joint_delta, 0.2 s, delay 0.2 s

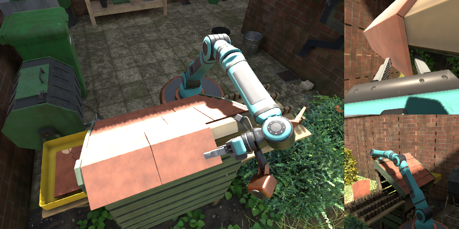R joints -42 32 60 -57 98 -29, 835 439 1023, 44 -73 -53, -73 6 -69, 57. Base. Camera 1204 503 1630, -57 -34 -75, -51 86 0

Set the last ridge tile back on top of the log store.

R466517440509547462496 B500500500
